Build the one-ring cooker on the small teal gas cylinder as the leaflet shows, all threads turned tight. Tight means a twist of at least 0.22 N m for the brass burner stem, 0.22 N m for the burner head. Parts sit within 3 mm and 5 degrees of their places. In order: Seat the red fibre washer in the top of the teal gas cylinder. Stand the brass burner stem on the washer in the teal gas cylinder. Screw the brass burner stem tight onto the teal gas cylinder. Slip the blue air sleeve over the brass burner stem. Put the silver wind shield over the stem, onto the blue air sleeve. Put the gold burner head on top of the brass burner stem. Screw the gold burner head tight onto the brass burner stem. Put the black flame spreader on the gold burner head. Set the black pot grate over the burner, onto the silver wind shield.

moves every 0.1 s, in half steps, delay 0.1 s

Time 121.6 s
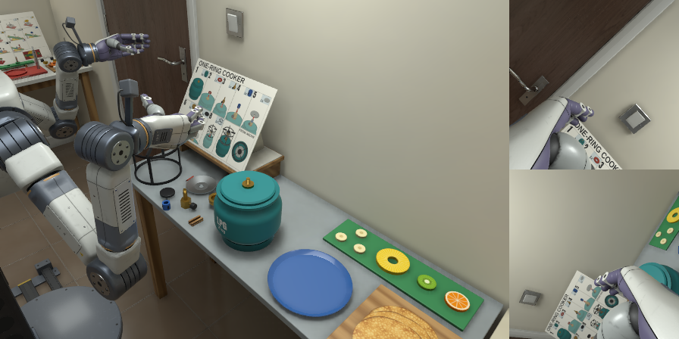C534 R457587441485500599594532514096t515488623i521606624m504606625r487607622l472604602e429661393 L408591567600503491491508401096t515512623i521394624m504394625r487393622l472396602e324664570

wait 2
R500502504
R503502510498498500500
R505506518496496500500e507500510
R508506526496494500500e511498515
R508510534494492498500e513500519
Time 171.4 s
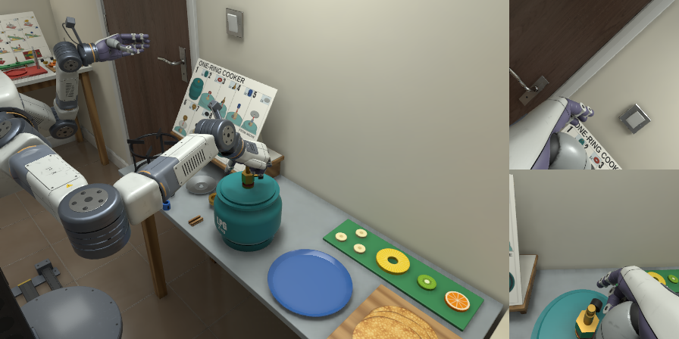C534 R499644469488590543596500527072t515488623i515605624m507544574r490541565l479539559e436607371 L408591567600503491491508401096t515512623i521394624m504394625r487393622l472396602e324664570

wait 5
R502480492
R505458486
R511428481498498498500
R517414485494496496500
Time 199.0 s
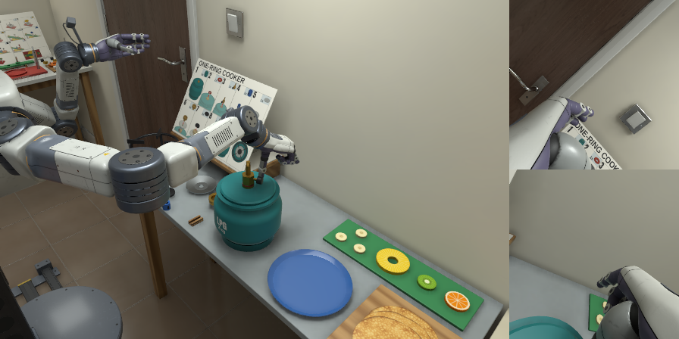C534 R520650478512599507588486546071t517489623i515606624m507544574r490540566l479539560e450600391 L408591567600503491491508401096t515512623i521394624m504394625r487393622l472396602e324664570

hold
Rt489488493
Rt489487493
hold
Rt490488494
Rt490489494
Rt490490494
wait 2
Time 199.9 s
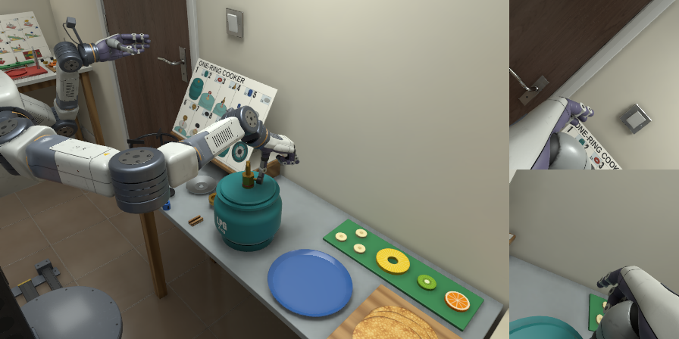C534 R520650478512599507588486546071t517489623i515606624m507544574r490540566l479539560e450600391 L408591567600503491491508401096t515512623i521394624m504394625r487393622l472396602e324664570

hold
Rt491490495
hold
hold
Rt491490495
hold
Rt492490495
hold
Rt492491495
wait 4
Rt492491495
hold
Rt493491496
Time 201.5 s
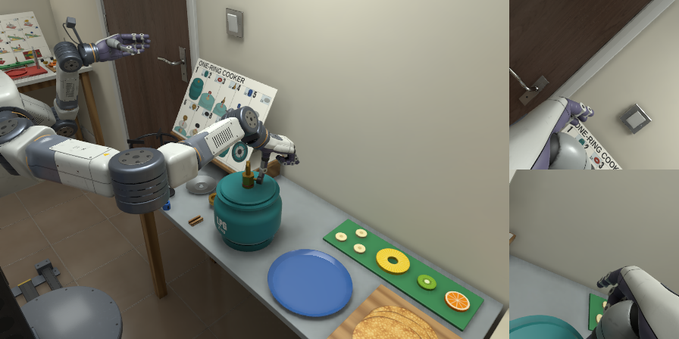C534 R520650477512599507588486546070t518489623i515606624m507544574r490540566l479539560e450600391 L408591567600503491491508401096t515512623i521394624m504394625r487393622l472396602e324664570

Rt493492496
Rt493493496
Rt493493496
Rt493494496
Rt493493496
Rt493495497
Rt493495497
hold
Rt493496497
Rt493496498
Rt493496498
Rt492493497
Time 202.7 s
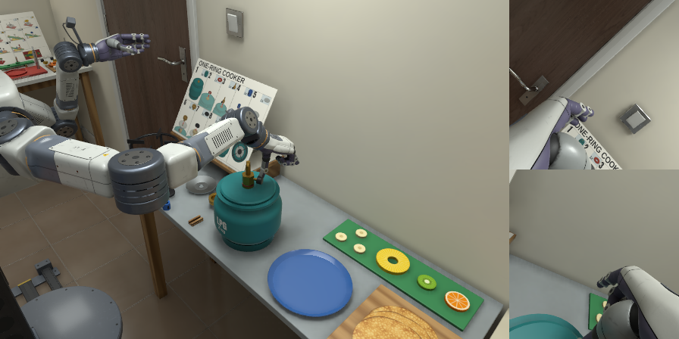C534 R520651477512599507588486546068t519491623i515606624m507544574r490540566l479539560e450600390 L408591567600503491491508401096t515512623i521394624m504394625r487393622l472396602e324664570

Rt493495497
Rt492494497
hold
hold
Rt492494497
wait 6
Rt491494497
hold
hold
hold
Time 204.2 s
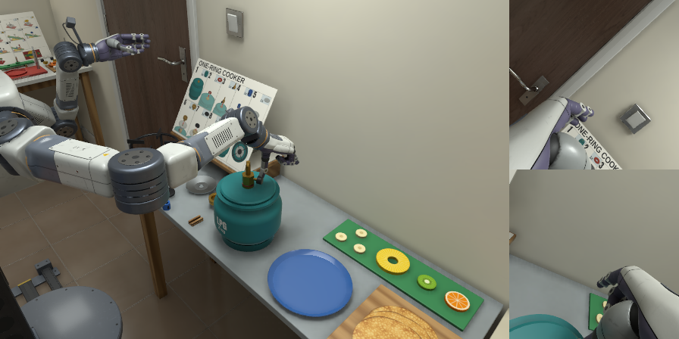C534 R520650477512599507588486546068t518491623i515606624m507544574r490540566l479539560e450600390 L408591567600503491491508401096t515512623i521394624m504394625r487393622l472396602e324664570

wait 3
R505478510t494503499i500492502
R501454522t496512500i500482502
R475424524502494502500t498511501
R437414514506490506500i500488500
R398432504511480511500i500489500
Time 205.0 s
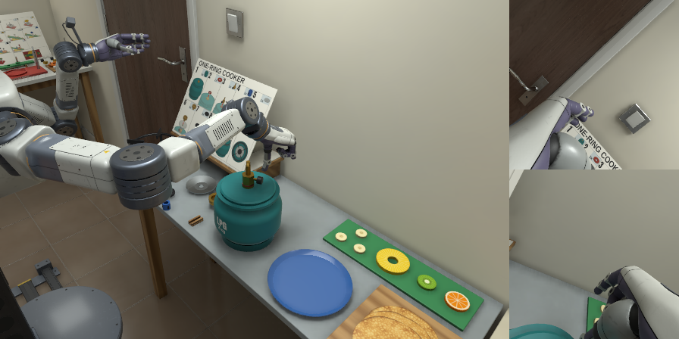C534 R519643480512599507587486547051t513501625i515590626m507544574r490540566l479539560e451598392 L408591567600503491491508401096t515512623i521394624m504394625r487393622l472396602e324664570

R372466502515474517500t501502498i500489500
R362506502517470521500t501509500i500491500
R362532506517470523500t500511500
R368554510515470523500t500511500
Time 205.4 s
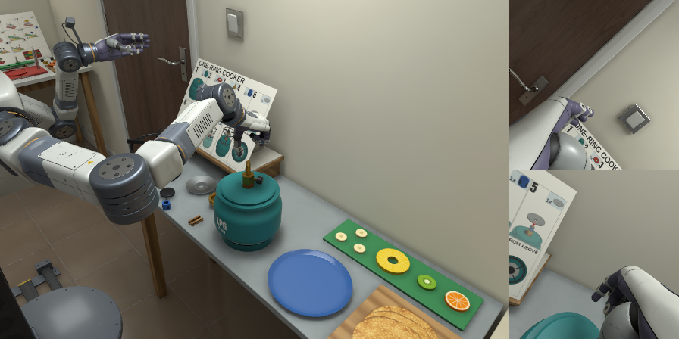C534 R497635481502599516581489558039t515507624i515577626m507544574r490540566l479539560e445600382 L408590567600503491491508401096t515512623i521394624m504394625r487393622l472396602e324664570

R370568512513470523500t500499500i500498500
R378582511511472523500t500502500i500493499m500500499r500500499l500500499
R385592513511474523500t500504500i500499500m499500500r499500500l500501500
R395602516509476521500t500505500i500502500r500500501l500501500
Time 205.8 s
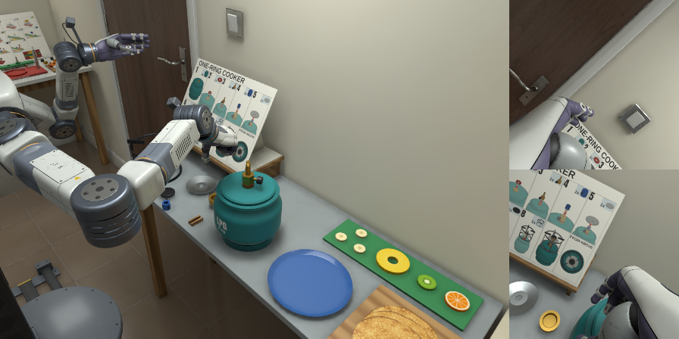C534 R472646483484596523570494572030t515513625i515573625m507544574r490540566l479539560e440605374 L408591567600503491491508401096t515512623i521394624m504394625r487393622l472396602e324664570

R403608518509480519500i500501500r500500501l500500501
R411616519507480516500t500502500i500501500
R419620519505482516500
R435616518505486512500e532506538
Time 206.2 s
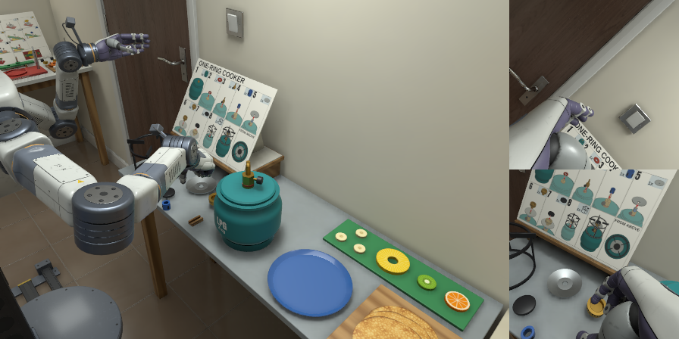C534 R453666486469592525559498580025t515518625i516573625m506544574r490540566l479539560e439608374 L408591567600503491491508401096t515512623i521394624m504394625r487393622l472396602e324664570

R449606517503490510500e537506546
R461592516502494506500
R471576514500496504500
R484546507
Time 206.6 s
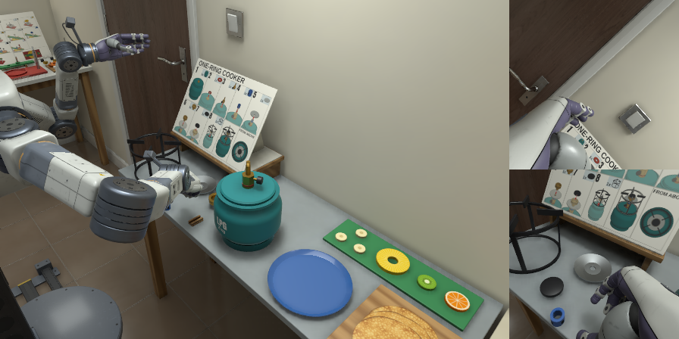C534 R442686489461589524553500585025t515519625i516574625m506544574r490540566l479539560e445609382 L408591567600503491491508401096t515512623i521394624m504394625r487393622l472396602e323664569

R494518502
hold
hold
hold
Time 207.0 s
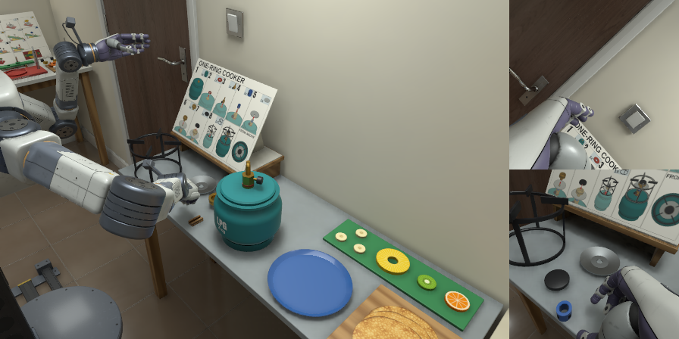C534 R440692490460588524552500585025t515519625i516574625m506544574r490540566l479539560e447611385 L408590567600503491491508401096t515512623i521394624m504394625r487393622l472396602e324664570

R487508515t500504499i500497499r500500499l500500499
R474516528t500509499i500492499m501500498r500500497l500500498
R460526536502500500500t500503500i500498500m501500500r500500499l500500499
R460530532t499498501i499502501m500500501r500500501l501500500
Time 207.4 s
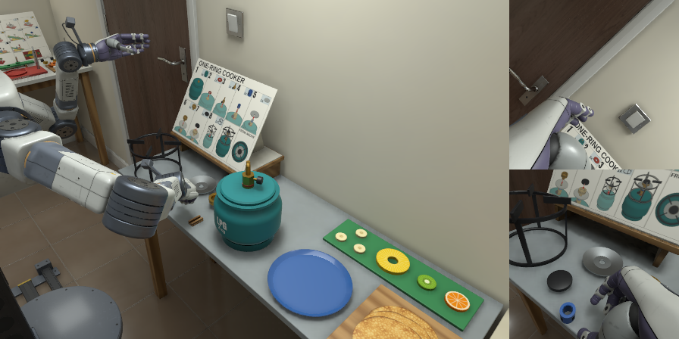C534 R438693492460588524552500585019t515523624i516570625m506544574r490540565l478539559e448612387 L408590567600503491491508401096t515512623i521394624m504394625r487393622l472396602e324664570

R467532524
R479528515t500497500
R492520506500502500500
hold
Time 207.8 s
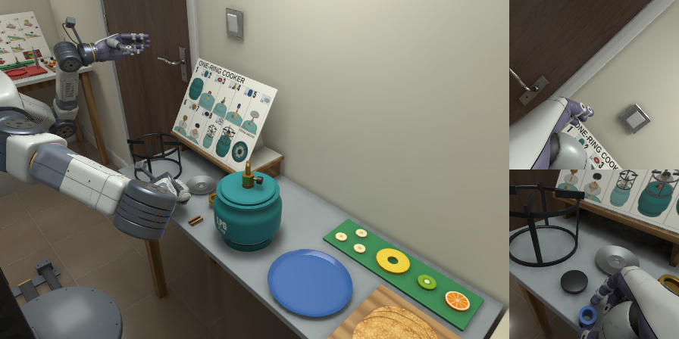C534 R431699497460588525552500585022t515521625i515572626m506544574r490540566l479539559e450619392 L408591567600503491491508401096t515512623i521394624m504394625r487393622l472396602e324664570

hold
hold
Rt500506500i500494500
hold
Rt500506500i500493500
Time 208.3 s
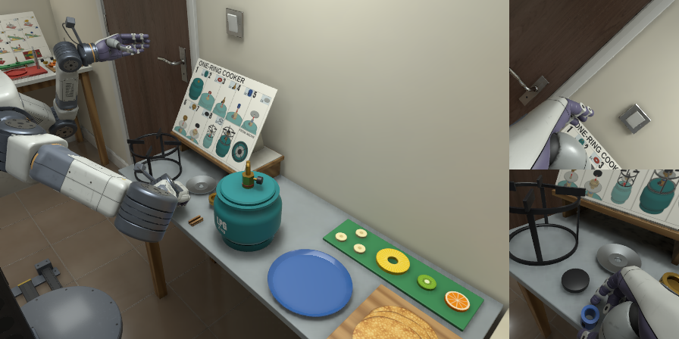C534 R431700498460588525553500585021t515522624i515571626m506543574r490540566l479539559e450620392 L408591567600503491491508401096t515512623i521394624m504394625r487393622l472396602e324664570

Rt500505500i500493500
Rt500504500i501493500
Rt500501500i500496499
Rt500505499i500495498m500500498r500501498l500500499
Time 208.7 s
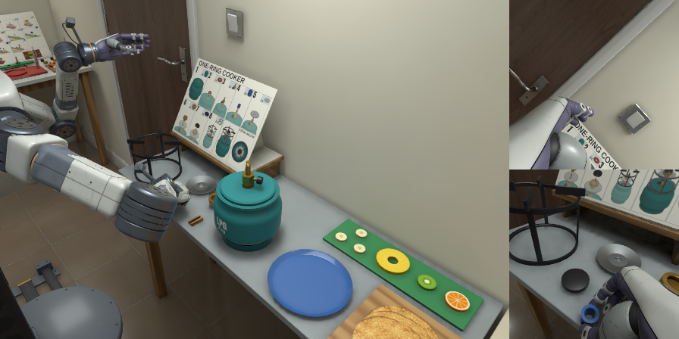C534 R431700498460588525553500585012t515527625i515564626m506544574r490540566l479539559e450620392 L408591567600503491491508401096t515512623i521394624m504394625r487393622l472396602e324664570

Rm500500497r500500497l500500498
Rt500508498i501493498m500500497r500500497l500500497
Rt500507499m500500497r500500497
hold
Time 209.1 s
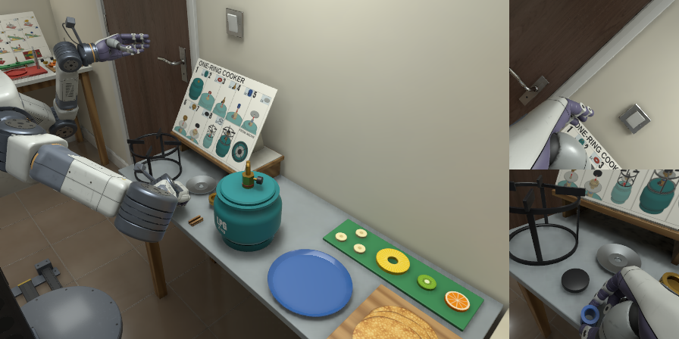C534 R431700498460588525553500585011t515527625i515563626m506544572r490540563l479539557e450620392 L408591567600503491491508401096t515512623i521394624m504394625r487393622l472396602e324664570

Rm500500497r500501498l500501499
R500490500
R500470500
R502442498
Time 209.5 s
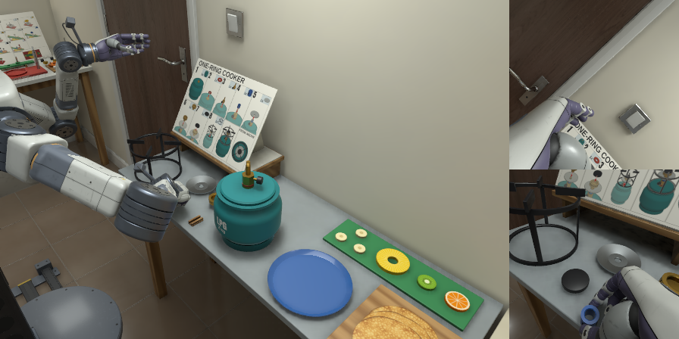C534 R431699497460588525553500585012t515527625i515563626m506544569r490541561l479540555e450620392 L408591567600503491491508401096t515512623i521394624m504394625r487393622l472396602e324664570

R504416498
R510396493
R517380491
R527370484500502500500
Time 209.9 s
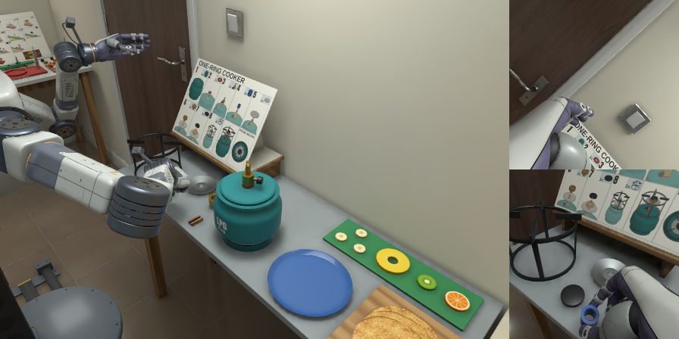C534 R433683497461588525553500585011t515527625i515563626m506544568r490541561l479540555e449613388 L408591567600503491491508401096t515512623i521394624m504394625r487393622l472396602e324664570

R535368480500508500500
R544372473500516500500
R556378467500524502500
R568384460500530502500
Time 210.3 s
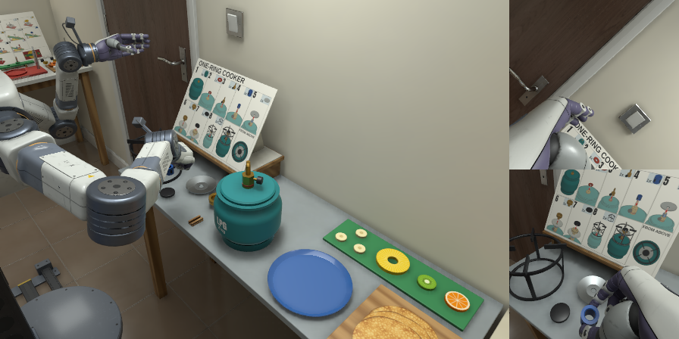C534 R440659493463589528559499581011t515527625i515563626m506544568r490541561l479540555e443607378 L408591567600503491491508401096t515512623i521394624m504394625r487393622l472396602e324664570

R577394455500534502500t502507498i501494499
R585406451500538500500
R593418446500542500500
R601430442500546500500
